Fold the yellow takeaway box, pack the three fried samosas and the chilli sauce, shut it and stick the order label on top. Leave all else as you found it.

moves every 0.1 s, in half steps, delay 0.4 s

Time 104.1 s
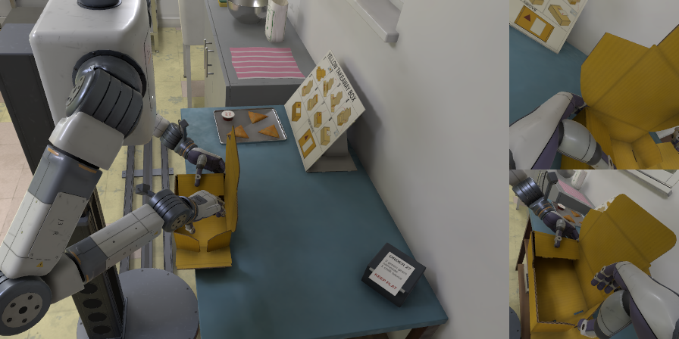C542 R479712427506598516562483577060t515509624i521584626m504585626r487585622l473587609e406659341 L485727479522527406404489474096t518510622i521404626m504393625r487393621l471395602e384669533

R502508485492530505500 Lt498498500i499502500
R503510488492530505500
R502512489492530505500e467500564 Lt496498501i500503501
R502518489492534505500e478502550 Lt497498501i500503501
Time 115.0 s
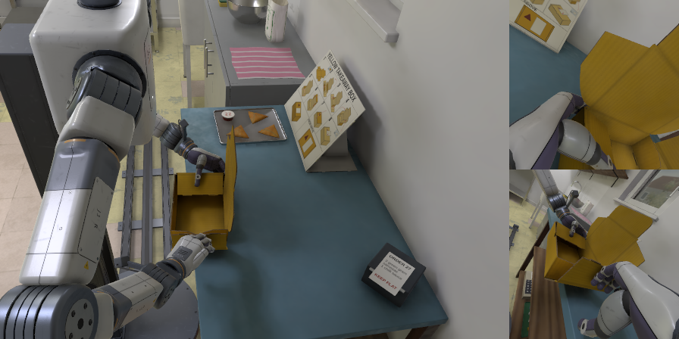C542 R474721406516593534539463584059t515510625i521584625m504584625r487585622l472587609e433632313 L485727479522527406404488474096t516509623i521394624m504393625r487393621l471395602e384669533

R511500557496466502500 Lt495499500
R512508552499462502500 Li500501500
R512516545499460502500e603532513 Lt496499500
R511520542499460502500i501502500 Lt497499500
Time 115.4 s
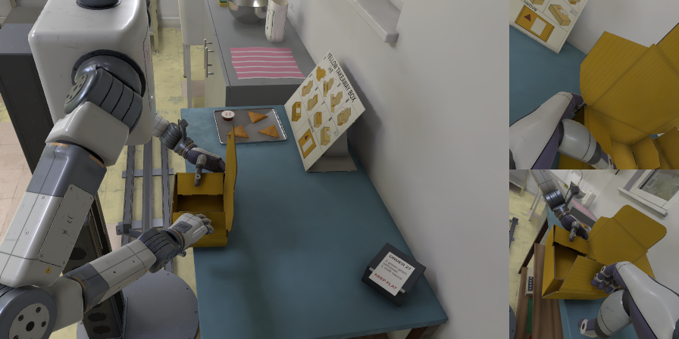C542 R473717418512596526538471588059t515510625i521584625m504584625r487585622l472587609e426643319 L485727480522527406404489474096t517508623i521393624m504393625r487393621l471395602e384669533

R512528541499460502500 Lt499499500
R511532535498464499500 Lt501500500
R508522521498476499500i500501500 Lt497499500i500500501
R502508508i499500500 Lt498499500
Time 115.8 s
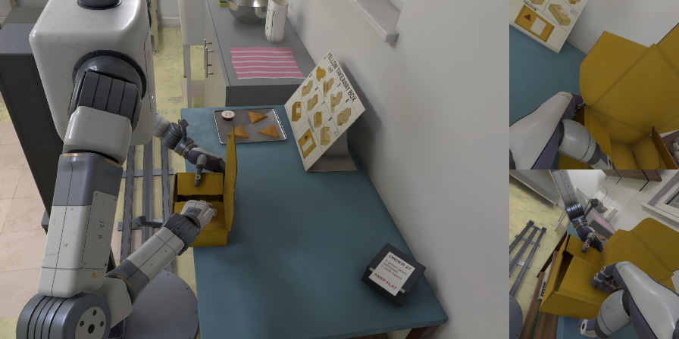C542 R475719428504596527513473595059t515510625i521583625m504584625r487585622l472587609e446651322 L485727479522527406404488474096t516509623i521394624m504393625r487393621l471395602e384669533

Ri499499500 Lt495498500
hold
Rm500500501 Lt496499500
Lt498499500
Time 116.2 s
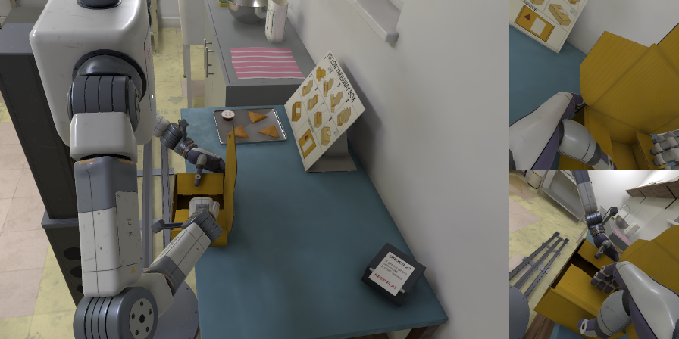C542 R477724434498597526492474596060t515510625i522585625m504584625r487585622l472587609e456655327 L485727480522527406404488474096t517509623i521394624m504393625r487393621l471395602e384669533

Lt496499500
Lt497499500
Rm499500500
Lt499499500
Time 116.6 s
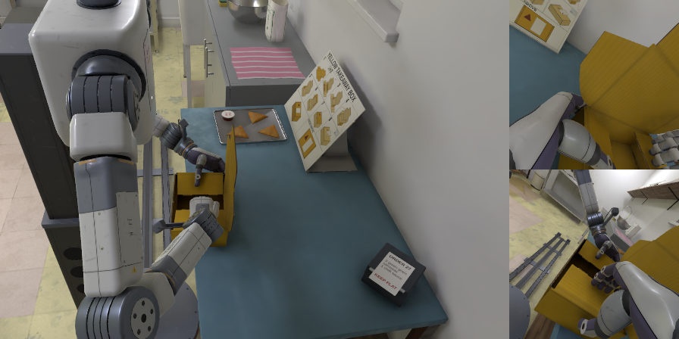C542 R476724434498597526493474596059t515510625i521584625m504584625r487585622l472587609e456656327 L485727480522527406404488474096t516509623i521394624m504393625r487393621l471395602e384669533

Lt496499500
Lt497499500
Lt498499500
Lt496499500
Li501500500
hold
Lt501500500
R502506501497500501500t500504500i500495500m500495500r500495500l500494500 Lt497499500i500499500
R499516502490502501500
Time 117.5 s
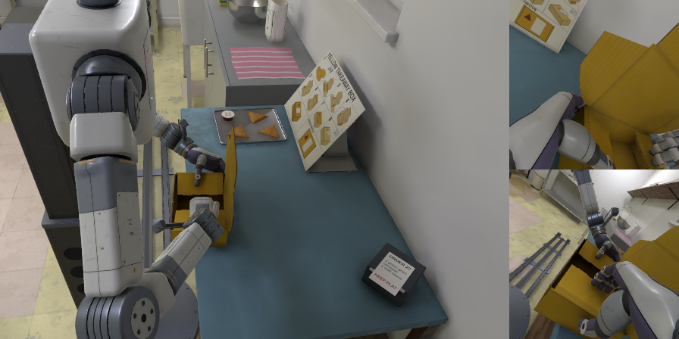C542 R476724434498597526493474596059t515510625i521584625m504584625r487585622l472587609e456656327 L485727480522527406404489474096t516509623i521394624m504393625r487393621l471395602e384669533

R499524502486502500500i500495500m500495500r500495500l500495500
R498526503484504499500t500504500i500495500m500495500r500495500l500494500 Lt496499499
R499526502482504498500t500498500i500495500m501495500r500495500l500494500
R498524499484502499500i500495500m501501500r500495500l500494500 Lt500499500
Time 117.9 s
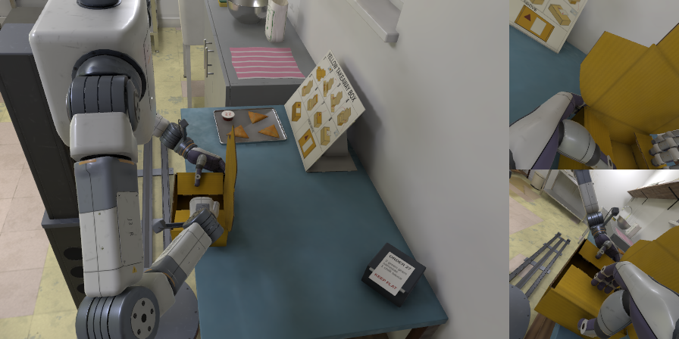C542 R476725435498597525493475597056t515511625i521582625m504583626r487582622l472583609e456657328 L485727480522527406404488474096t517509623i521393624m504393625r487393621l471395602e384669533

R499522497487500499500t500503500i500499500m500499500r500496500l500498500 Lt497499500
R500522496487500499500t501508499i500498500 Lt498499500
R500520496488500500500t501509499m500497500r500498500 L501500498
R500518493491500499500t500508499i500496500m500496500l500498500 Lt496499500
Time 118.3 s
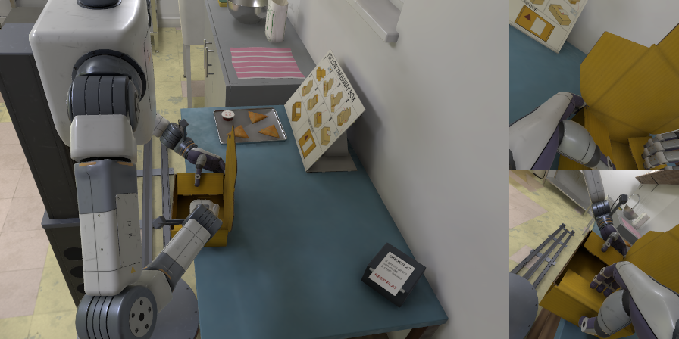C542 R476730434499599513495487599049t515513625i521576625m504578625r487576622l472576609e453661332 L485727480522527406404488474096t516509623i521394624m504393625r487393621l471395602e384669533

R500516493491500499500t500506499i500495499m500496499l500497500 Lt498499500
R500514493493500500500m500496499r500499500l500496500 Lt496499500
R500512496493500500500t500504500i500496500m500497500l500496500 Lt498499500
R502508494i500497500r500499500
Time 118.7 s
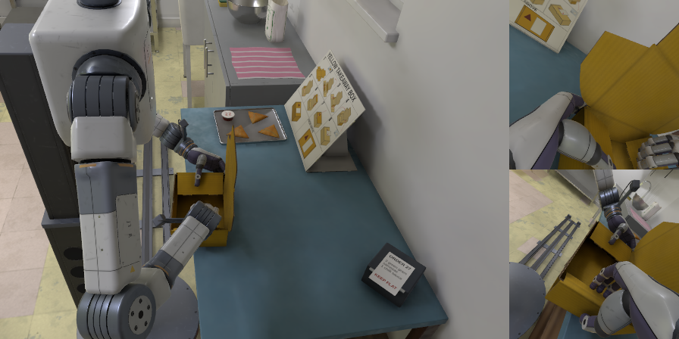C542 R476734433500600505495495600041t516519624i521574625m504577625r487573622l472574609e453664334 L485727480522527406404488474096t517509623i521394624m504393625r487393621l471395602e384669533

R502504494t500503500i500496500m500498500r500499500l500498500 Lt496499500
R500502493t500505499i500495499m500497499l500497500 Lt498499500
R500502493t500505499i500494499m500496499r500499500 Lt496499500
Rt500505499i500494499m500496500r500498500
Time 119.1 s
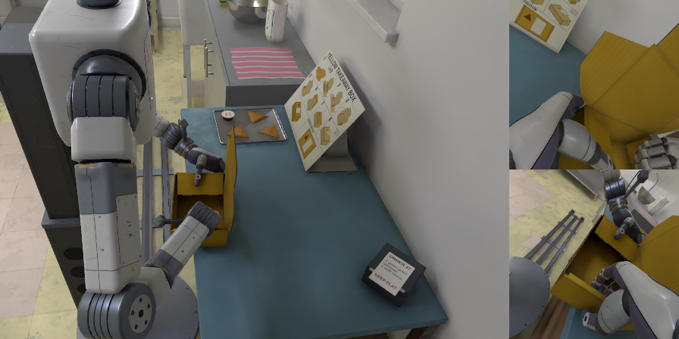C542 R476736432500600500495500600032t516524624i521570625m504572625r487572622l472570609e452665335 L485727479522527406404488474096t517509623i521394624m504393625r487393621l471395602e384669533

R500500496t500505499i500494499l500498500
R500498493t500507499i500493499m500497500
Rt500508498i500492499m500496499r500498500
R500500496t501509498i500490498m500495499l500498500 Lt498499500
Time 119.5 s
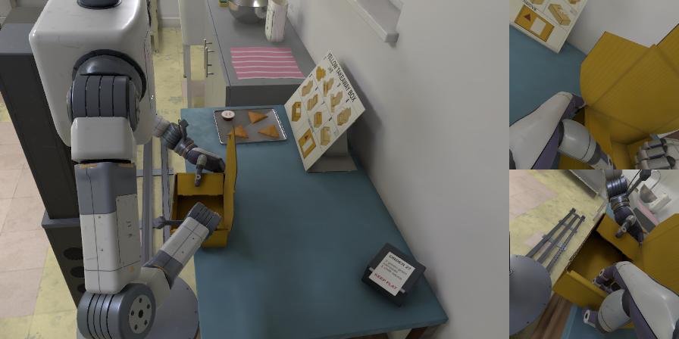C542 R476737431500600500495500600026t516528623i521569625m504570624r487571622l472567609e452664334 L485727479522527406404488474096t517509623i521394624m504393625r487393621l471395602e384669533

Rt501510497i500489497m500494498r500498499 Lt496499500
Rt501511497i500488497m500493498r500497499 Lt500499500
Rt501513496l500499500 Lt495499500
Rt501514496i499488497r500499500 Lt500500499
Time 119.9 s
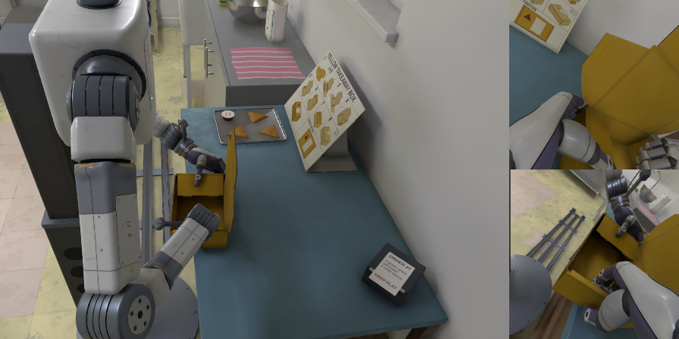C542 R476737430500600500495500600023t516530623i521568625m504569625r487569622l472565609e452663333 L485727479522527406404489474096t517509623i521395624m504393625r487393621l471395602e384669533

Rt501516495i499488497m501494498 Lt494499500
Rt501517494i499487496m501493498r500499500 Lt495499500
Rt501519494i500486496l501499500 Lt494499500
hold
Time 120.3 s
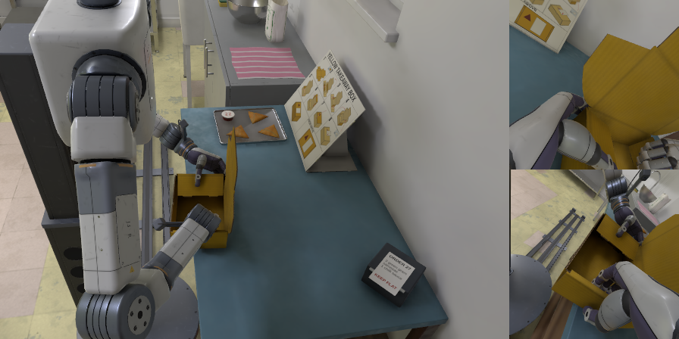C542 R476737430500600500495500600022t516530623i521566625m504567625r487567621l472564609e453663333 L485727479522527406404489474096t518508623i521395624m504393625r487393621l471395602e384669533

Rt502520493i500485496m500492498r500498500 Lt496499499
Rt502522492i499484495m500491497l500499500
Rt502523492i499484495 Lt497500500
Rt502524491i499484495m500491497r500497500l500498500 Lt495499500
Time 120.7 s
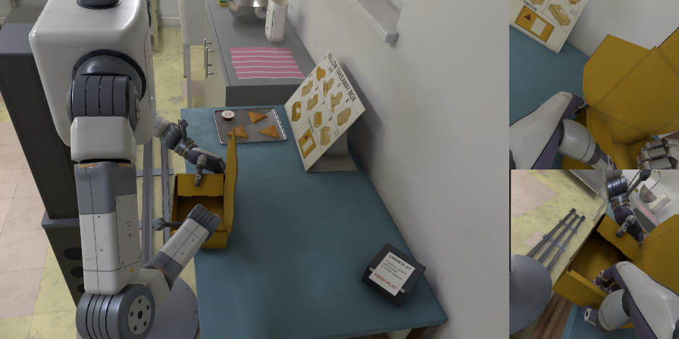C542 R476737430500600500495500600021t516530623i521566625m504567625r487567621l472563609e453663333 L485727479522527406404489474096t517508623i521395624m504393625r487393621l471395602e384669533

Rt502525491i499484495r500497499 Lt496499500
Rt502525490i499484495m500492498r500497499l500498500
R501502503t503525490i499484495m500492498r500497499
R501508503 Lt498500500
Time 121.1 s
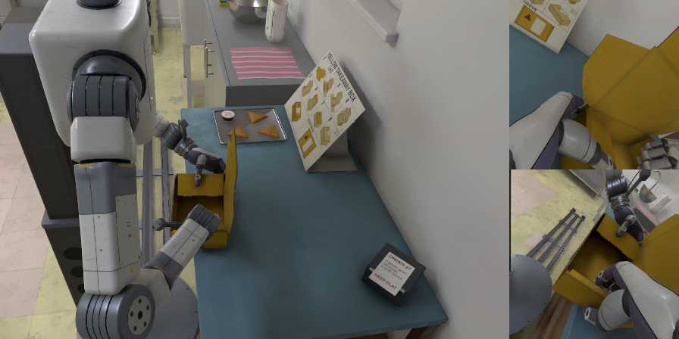C542 R476737429500600500495500600017t516532623i521563625m504564624r487565621l473562609e453663333 L485727479522527406404489474096t517508623i521395624m504393625r487393621l471395602e384669533

R501514503t502520492i500486495m500494498l500497500 Lt496499500
R499518502i500486495 Lt497499500
R500524500t502521491r500499500 Lt501500500
R500530500 Lt498500500i500501500
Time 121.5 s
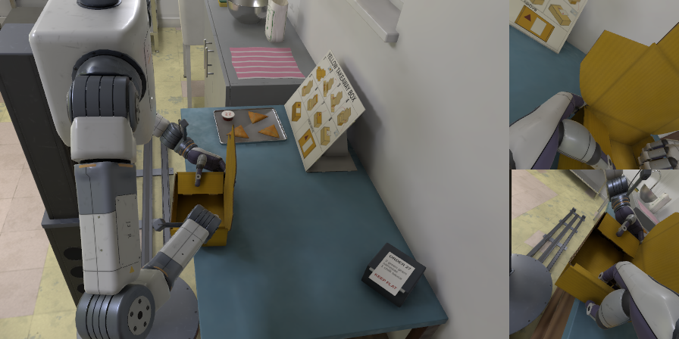C542 R476737430500600500495500600004t516539621i520558624m504559624r487562620l472560609e453663333 L485727480522527406404488474096t516508623i521394624m504393625r487393621l471395602e384669533

R500530500 Lt498500500
Lt495499500
Lt498499500i501499500
Lt496499500
